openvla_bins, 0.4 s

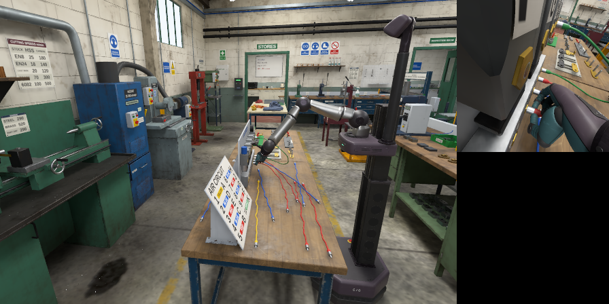R 194 92 1819, -40 85 35, 18 -30 94, 0, tips 14 37 105, 18 59 108, 6 45 63, -11 43 55, -22 42 51. Base. Camera 709, -2 -95 -31

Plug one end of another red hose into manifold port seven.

133 130 129 128 128 128 0 128 128 128 128 128 128 128 128 128 128 128 128 128 128 128 128 128 128
